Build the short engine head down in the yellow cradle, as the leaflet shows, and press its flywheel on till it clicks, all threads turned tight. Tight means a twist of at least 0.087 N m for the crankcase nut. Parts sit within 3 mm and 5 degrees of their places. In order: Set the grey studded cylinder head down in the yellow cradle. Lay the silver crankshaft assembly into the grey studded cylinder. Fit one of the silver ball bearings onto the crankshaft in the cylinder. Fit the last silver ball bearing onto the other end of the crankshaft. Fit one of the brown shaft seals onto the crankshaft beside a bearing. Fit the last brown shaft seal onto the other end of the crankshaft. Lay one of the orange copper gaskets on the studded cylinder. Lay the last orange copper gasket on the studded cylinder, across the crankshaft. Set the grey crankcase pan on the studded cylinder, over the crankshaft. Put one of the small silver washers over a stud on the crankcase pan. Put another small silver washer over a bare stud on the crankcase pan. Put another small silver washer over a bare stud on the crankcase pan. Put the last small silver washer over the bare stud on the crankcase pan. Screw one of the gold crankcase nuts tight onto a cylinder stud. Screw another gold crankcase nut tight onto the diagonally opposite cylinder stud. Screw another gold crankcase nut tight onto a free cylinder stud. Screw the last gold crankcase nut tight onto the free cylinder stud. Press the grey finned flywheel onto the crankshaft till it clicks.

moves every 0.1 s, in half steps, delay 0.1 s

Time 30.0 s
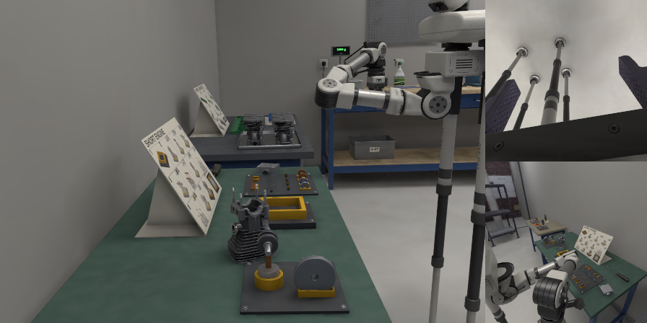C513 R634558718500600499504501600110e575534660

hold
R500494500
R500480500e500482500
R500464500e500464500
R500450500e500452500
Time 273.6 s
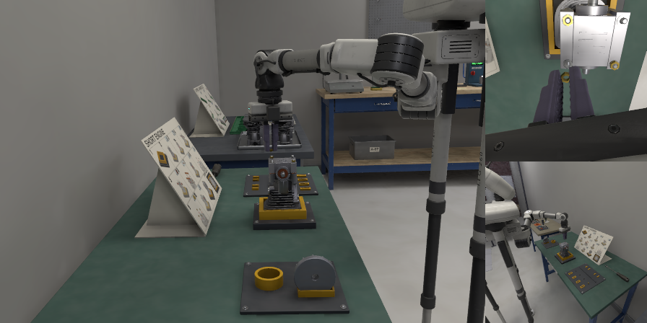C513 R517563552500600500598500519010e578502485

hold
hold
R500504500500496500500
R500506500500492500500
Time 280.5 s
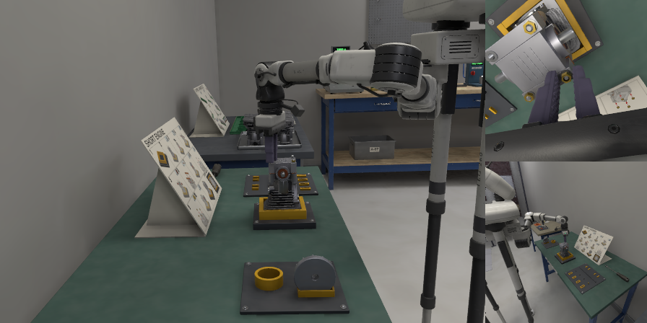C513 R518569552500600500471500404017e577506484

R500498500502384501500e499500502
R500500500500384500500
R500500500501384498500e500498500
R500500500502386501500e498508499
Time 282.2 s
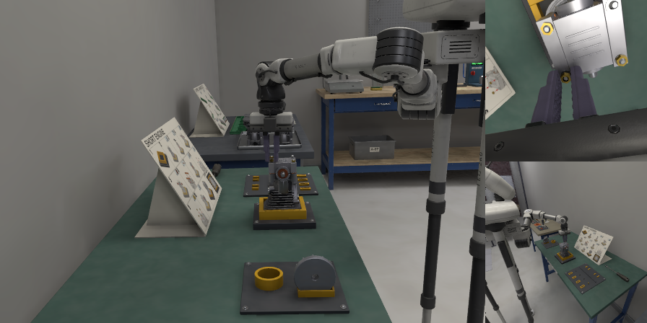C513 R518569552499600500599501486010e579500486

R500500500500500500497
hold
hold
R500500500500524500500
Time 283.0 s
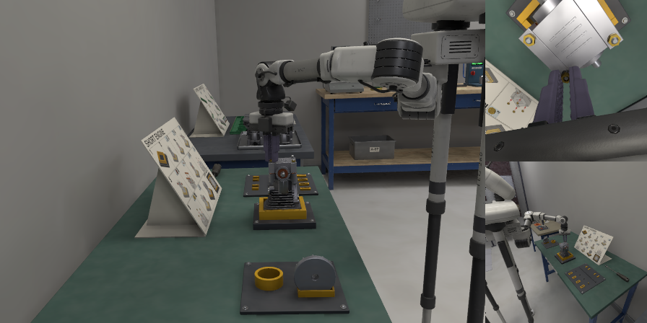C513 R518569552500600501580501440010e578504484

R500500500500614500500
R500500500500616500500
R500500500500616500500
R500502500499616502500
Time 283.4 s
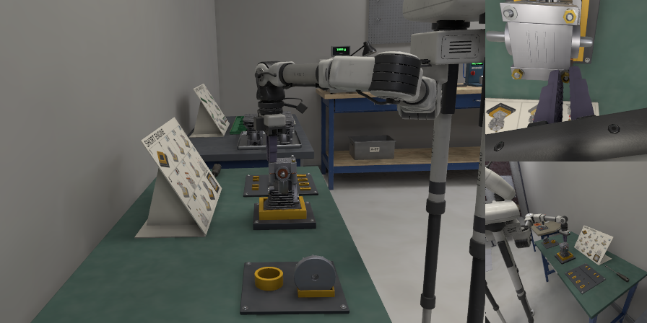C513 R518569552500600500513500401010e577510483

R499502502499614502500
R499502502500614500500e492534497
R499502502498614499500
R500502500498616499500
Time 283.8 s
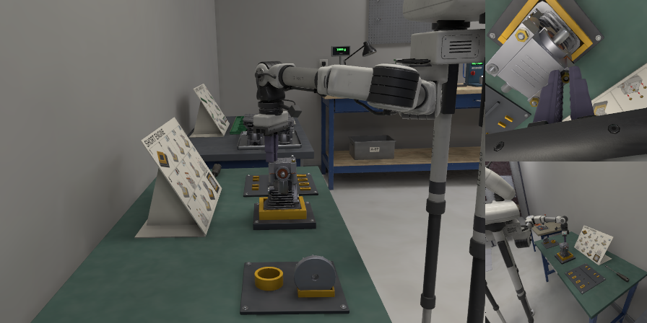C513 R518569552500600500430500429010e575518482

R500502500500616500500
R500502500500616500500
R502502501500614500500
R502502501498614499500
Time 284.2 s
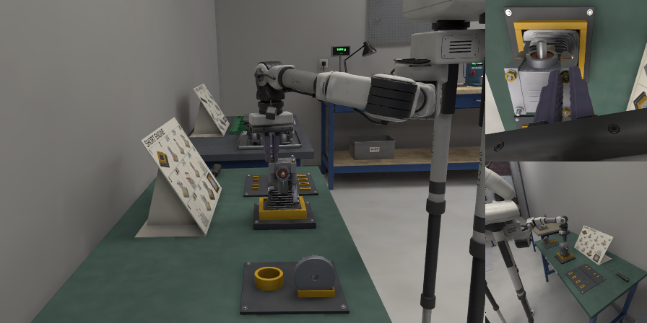C513 R518569552500600500400500491010e574521482

R502502501498614499500
R502502501500616500500e496512502
R502502501500616500500e502490501
R502502501500616500500
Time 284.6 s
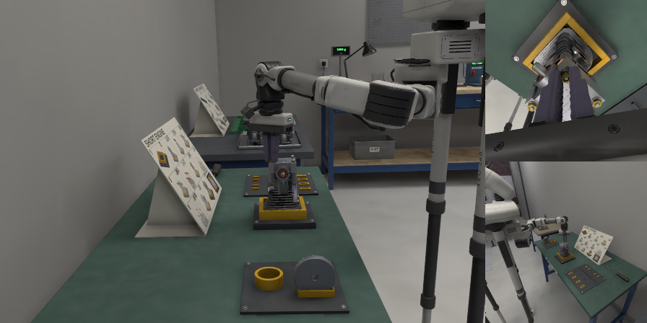C513 R518569552500600500425499566010e574524482

R502502501498614499500
R502502501498614499500
R502502501498616499500
R502502501500616500500e502488501
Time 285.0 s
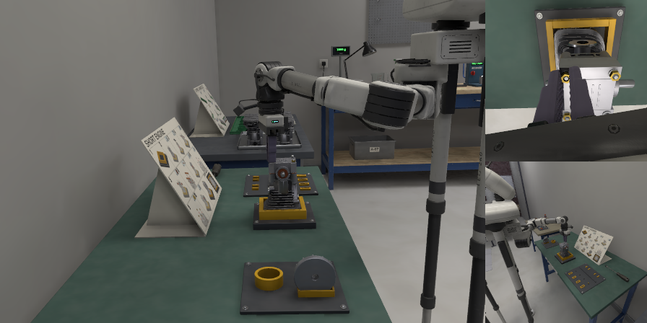C513 R518569552500600500495500600010e574525482

R502502501500616500500
R503502499499590502507
R503502499498548499500
R503502499498514499500
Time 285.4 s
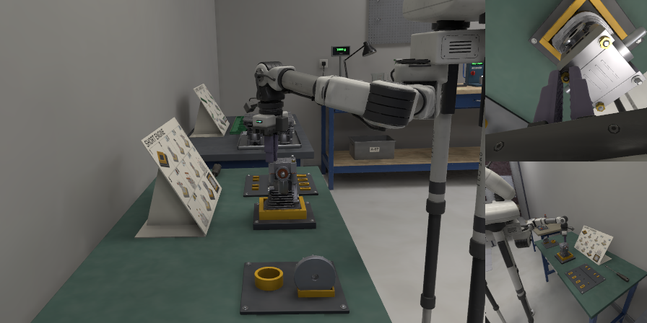C513 R518569552499600501560500580010e574524482

hold
R500500500
hold
R499500502500476500500
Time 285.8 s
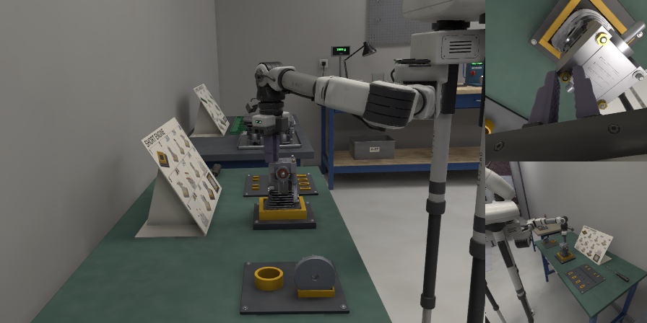C513 R518570552500600500562500579017e574524482

R500500500502434501500
R500500500502400501500e508474498
R500500500500386500500
R500500500501384498500
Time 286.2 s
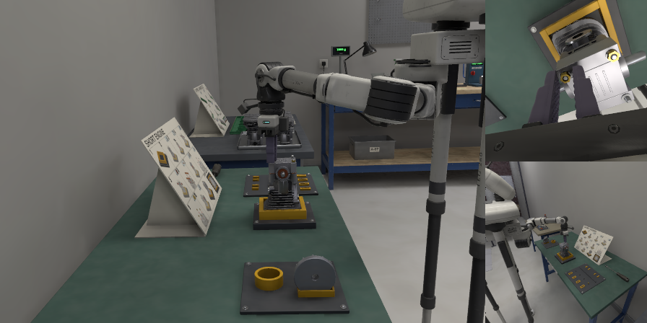C513 R518570552499600500518500598017e574522482

R500500500503384499500
R498500499502384501500
R500498500500386500500
R500500500501386498500
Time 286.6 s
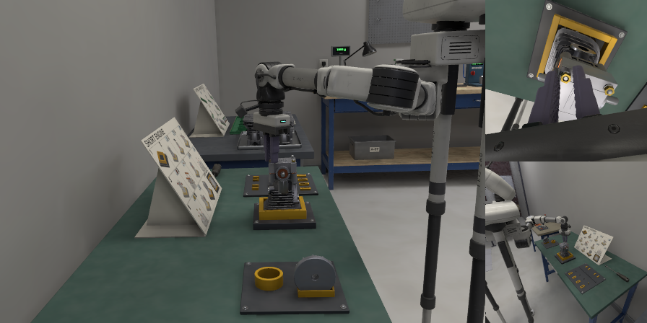C513 R518570552500600500441500581017e575516482

R500500500503386499500
R500500500502384501500
R501500498500384500500
R500500500500386500500
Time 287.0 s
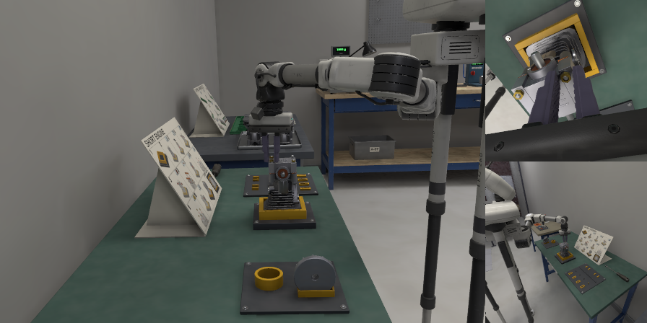C513 R518570552500600500401500513017e576511483

R500500500502386501500
R500500500502386501500
R500500500502384501500
R500498500502384501500e502492501
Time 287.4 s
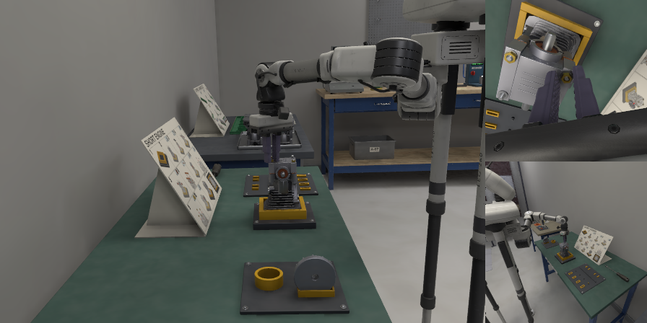C513 R518570552500600500428500430017e578502485

R500500500503384499500e497510498
R500500500503386499500
R500500500500386500500e499498502
R502500501500386500500e499500502
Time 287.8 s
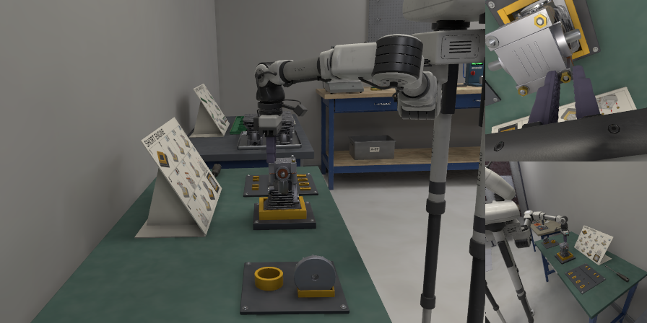C513 R518570552500600501490501400017e578503485

R500500500501384498500e499496502
R498500499503384499500e498506499
R500500500500384500500e498504499
R502502501500386500500e500502500
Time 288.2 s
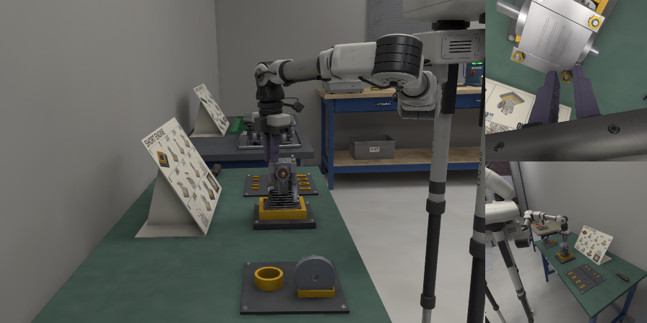C513 R518570552500600501565501424017e578502485

R499500502500386500500e498504499
R500500500502410501500
R500500500500452500500
hold
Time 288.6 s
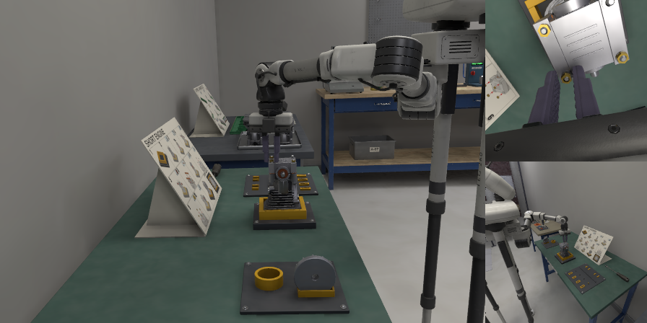C513 R518570552499600500599501483017e578503485

R500500500500498500500
hold
hold
R500498500
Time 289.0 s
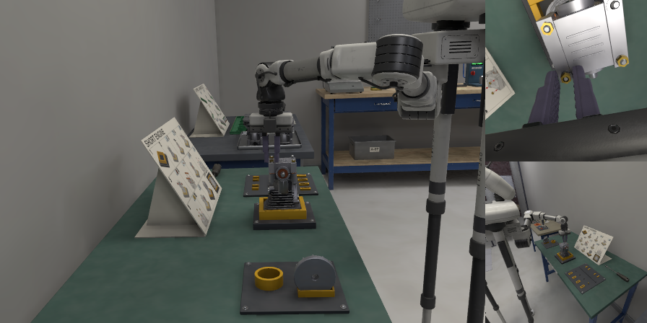C513 R518570552500600500599500486017e578503485

R498496499500500500496
hold
hold
R500500500500500500496
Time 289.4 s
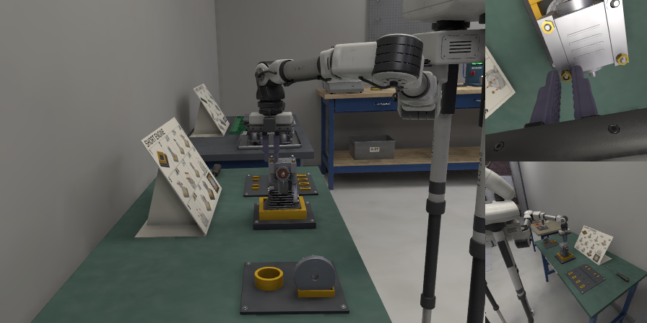C513 R518569552500600500599500486013e578502485

hold
R500500500500500500497
hold
hold
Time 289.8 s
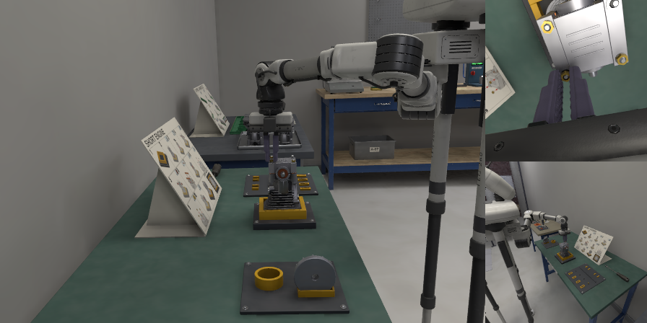C513 R518569552500600500599500486010e578502485

R500500500500508500500
R500500500500546500500
R500500500500586500500
R500500500500610500500
R500500500497614501500e491540492
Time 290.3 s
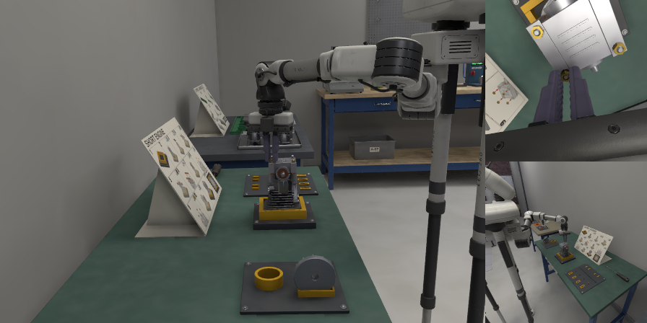C513 R518569552500600500591500458010e578505484

R500500500497614501500
R500500500500614500500
R500500500500616500500
R500500500500616500500
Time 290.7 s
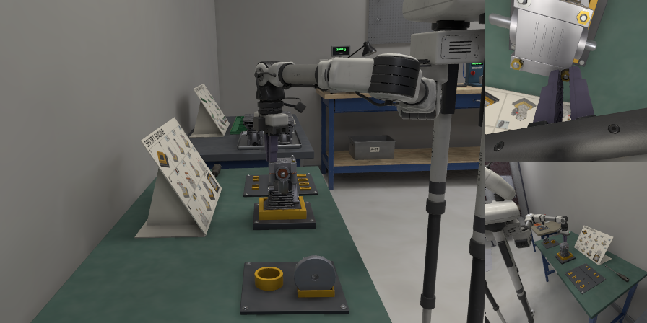C513 R518569552500600500533500406010e576512483

R500500500500616500500
R501500498498614499500
R501500498497614501500
R501500498499614502500
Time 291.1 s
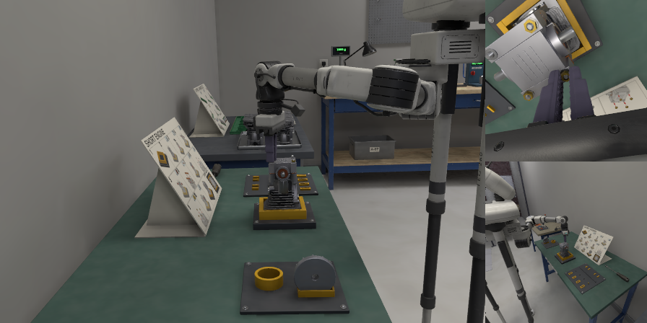C513 R518569552500600500446500416010e575518482

R501502498500616500500
R501502498498616499500e492530502
R501502498498614499500
R500502500498614499500
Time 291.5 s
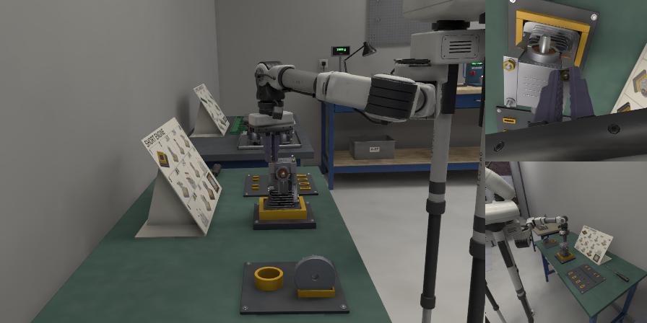C513 R518569552500600500404500472010e574522482

R500502500497616501500e497508501
R500502500499616502500e502486501
R498502499500614500500
R498502499498614499500
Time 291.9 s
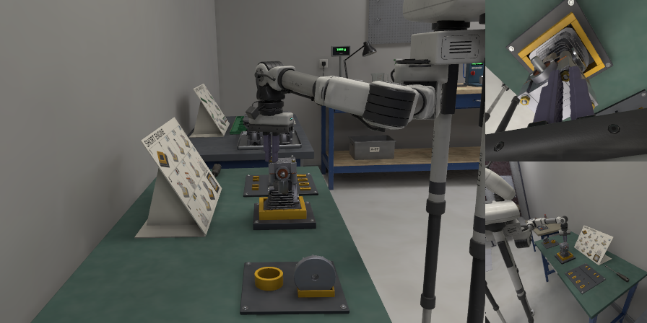C513 R518569552500600500413499549010e574524482

R498502499497616501500
R498502499499616502500e499504502
R498502499500614500500e506480499
R498502499500614500500
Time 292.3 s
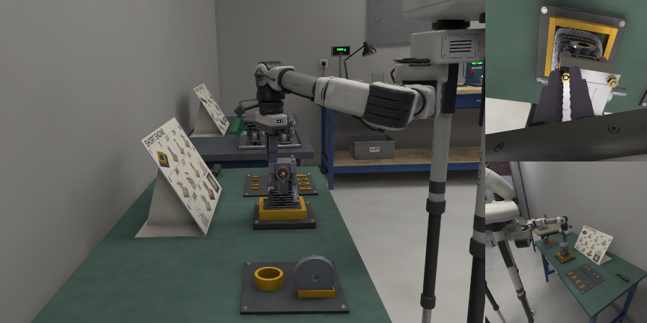C513 R518569552500600500485499599010e574524482

R498502499499616502500
R500502500499608502507
R500502500497570501500
hold
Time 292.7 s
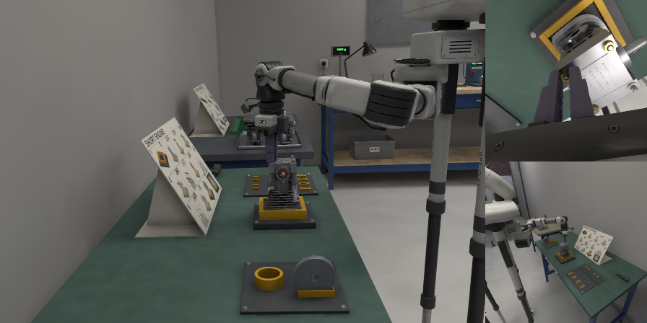C513 R518569552500600501551499586010e574525482

R499502502500506500500
hold
hold
R500498500500492500500
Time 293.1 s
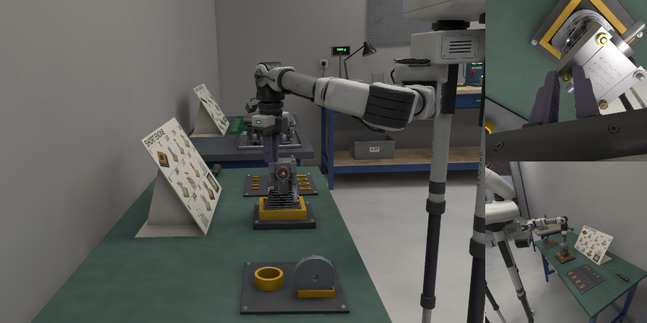C513 R518570552500600500562500578017e574525482

R500498500500454500500
R500500500500414500500
R500500500500390500500
R500500500500386500500
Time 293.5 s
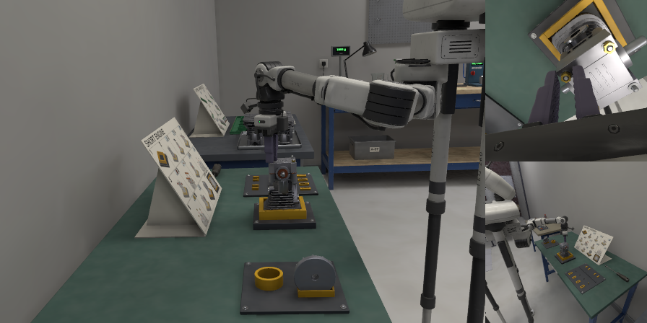C513 R518570552500600500537500593017e574524482

R500500500502384501500
R500500500502384501500
R501500498503384499500
R500500500503386499500
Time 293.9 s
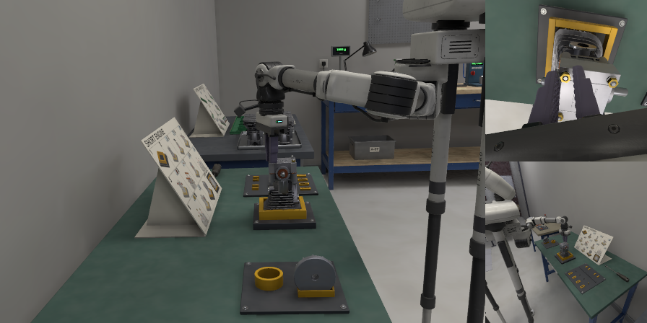C513 R518570552500600500458500591017e575519482

R500500500501386498500
R500500500500386500500
R500500500500384500500
R500500500502384501500
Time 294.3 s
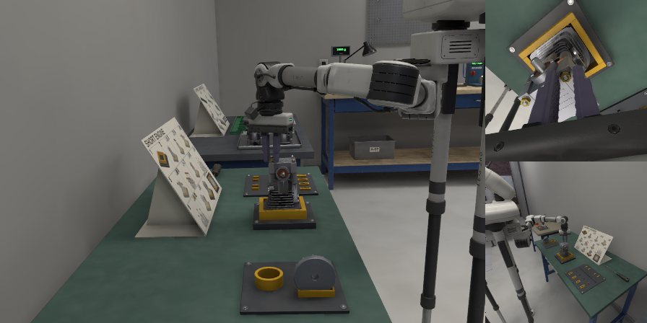C513 R518570552500600500406500533017e576514483

R500500500502384501500
R500500500502386501500
R500498500502386501500
R500498500503386499500
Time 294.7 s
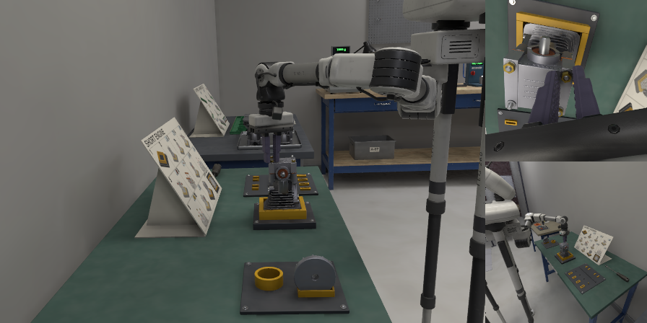C513 R518570552500600500411500455017e577508484

R500500500501384498500
R498500499500384500500e501492503
R499500502502386501500e500502500
R500500500502386501500
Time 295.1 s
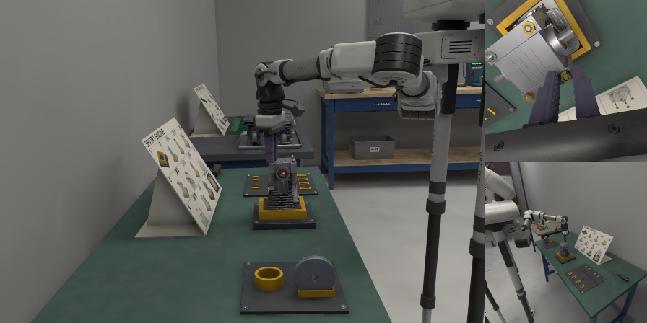C513 R518569552500600500471500404017e578502485

R500500500500386500500e497502501
R502500501501384498500
R500502500503384499500e500502500
R498500499502384501500e499508497
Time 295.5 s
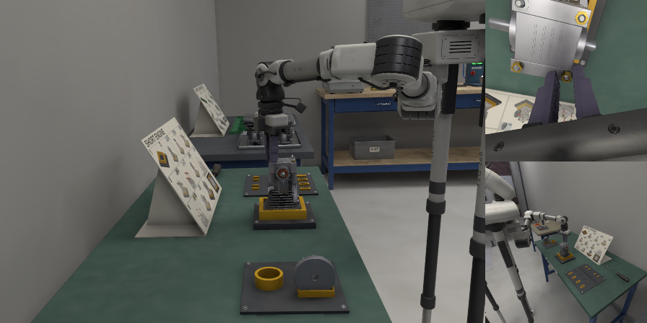C513 R518570552500600500549500413017e578503485

R500500500500386500500
R502500501500394500500
R500500500500430500500
R500500500500470500500
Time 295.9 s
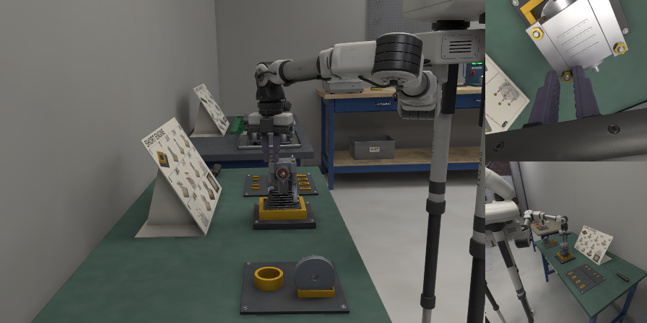C513 R518570552500600500596500473017e578501485

hold
hold
hold
R500498500500500500496
hold
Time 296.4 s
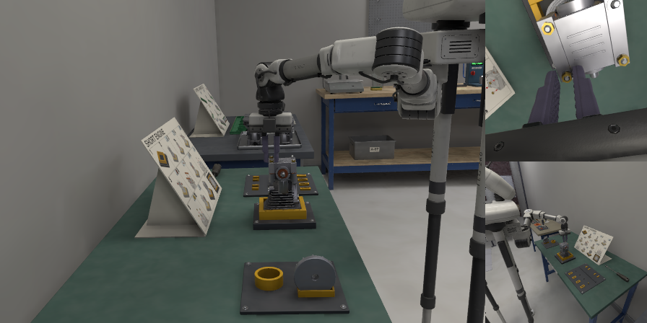C513 R518570552500600500599500486017e578500486

R500500500
R500500500500500500497
hold
R500500500500500500497
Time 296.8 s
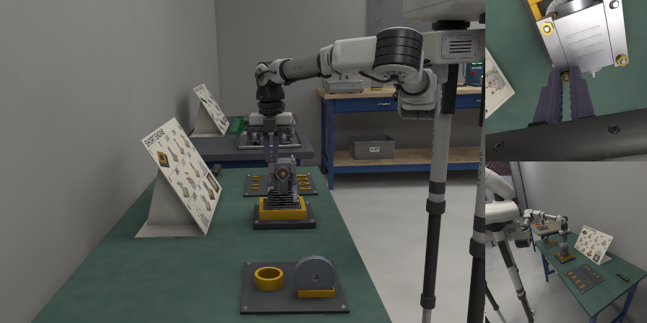C513 R518570552500600500599500486010e578499486

hold
hold
R500500500500524500500
R500500500500568500500e497528491
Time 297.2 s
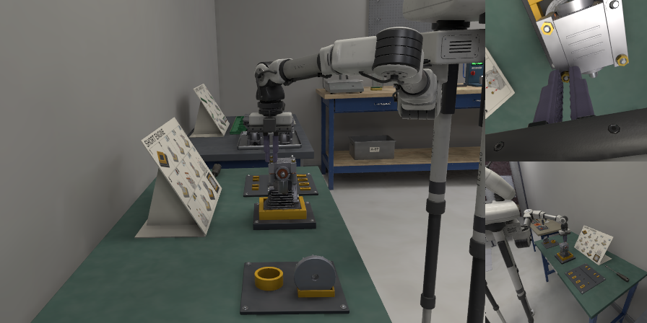C513 R518570552500600500599500486010e578499486

R500500500500602500500
R500500500500614500500
R500500500500614500500
R500500500499614502500
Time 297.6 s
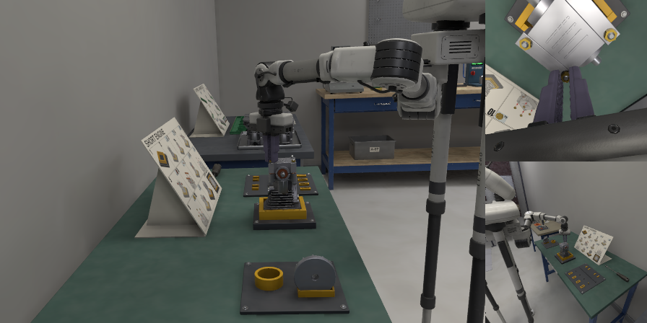C513 R518570552500600500574500433010e577505484

R500500500499614502500
R500500500500616500500e491538496
R500502500498616499500
R500502500500616500500
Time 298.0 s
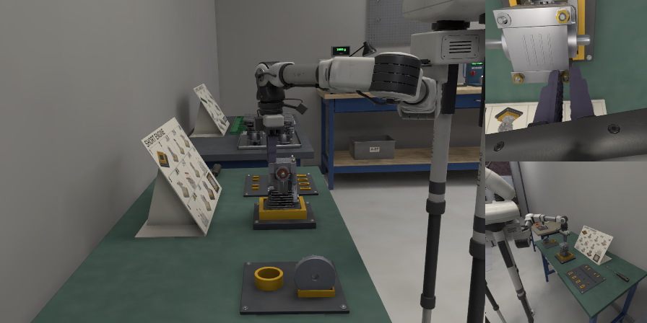C513 R518570552500600500503500400010e576512483

R500502500500614500500
R500502500500614500500
R500502500497614501500
R500502500499616502500
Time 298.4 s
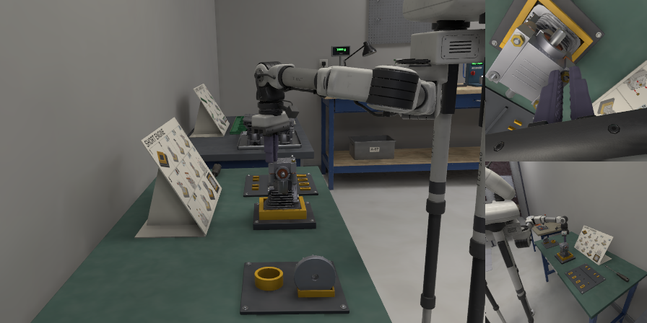C513 R518570552500600500423500436010e575518482

R500502500500616500500
R500502500500614500500
R500502500498614499500
R500502500498616499500e496524499
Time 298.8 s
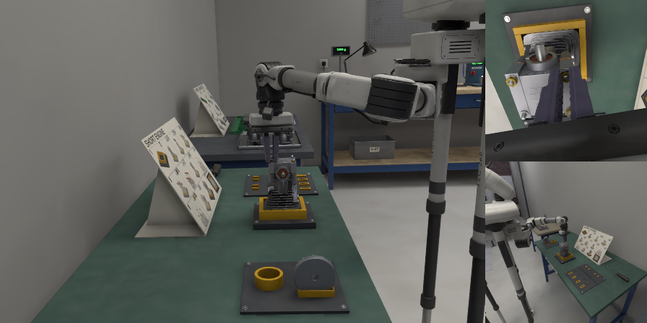C513 R518570552500600501400500501010e574522482

R500502500500616500500
R500502500499614502500e503492499
R500502500499614502500
R500502500497616501500
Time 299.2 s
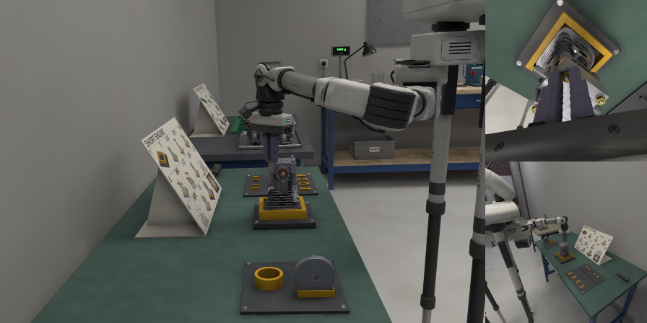C513 R518570552500600501431499573010e574524482

R500502500498616499500
R502502501498614499500
R502502501498614499500
R500502500498616499500
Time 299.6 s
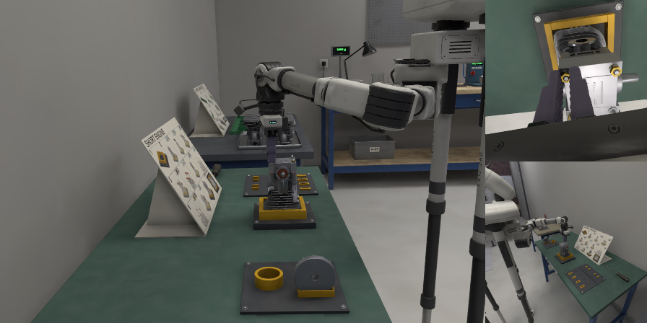C513 R518570552500600500505500600010e574526482

R501502498500592500507
R501502498500548500500
hold
hold
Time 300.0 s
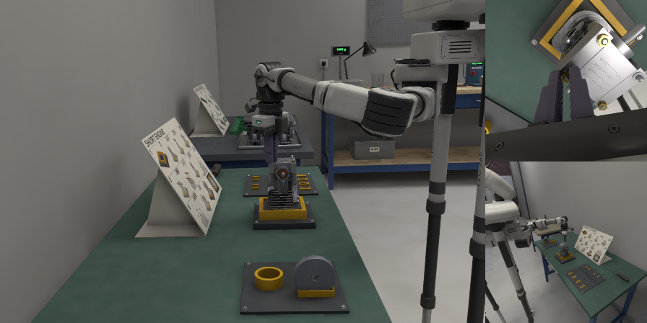C513 R518570552500600501561500579010e573528482

R500500500
hold
R500500500500478500500
R500500500500438500500
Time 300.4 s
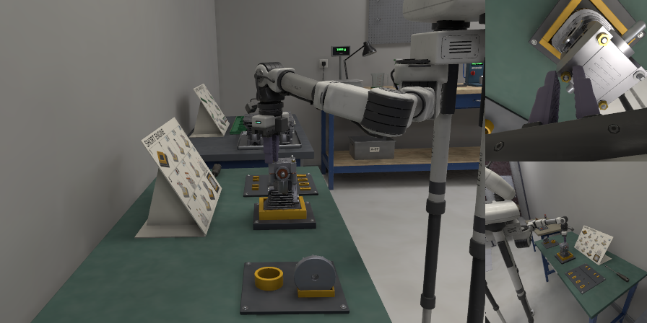C513 R518570552500600500561500579017e573528482

R500500500500404500500
R500498500502392501500
R500500500502392501500
R500500500503392499500
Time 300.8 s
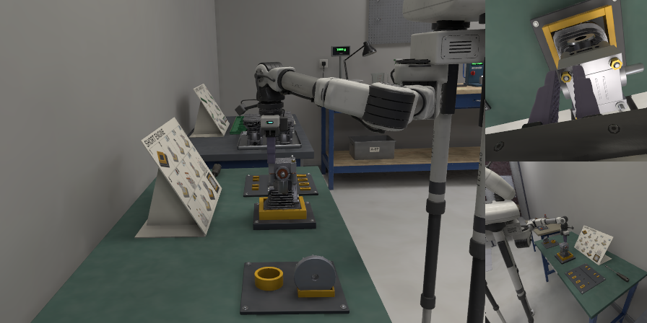C513 R518570552499600500501500600017e574525482

R500500500501390498500
R500500500501390498500
R500500500500392500500
R500500500502392501500
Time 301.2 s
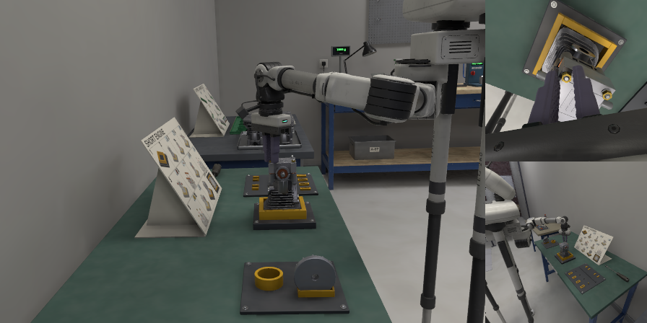C513 R518570552500600500432500573017e574521482

R500498500502392501500
R500498500502392501500
R500500500500390500500
R500500500501390498500
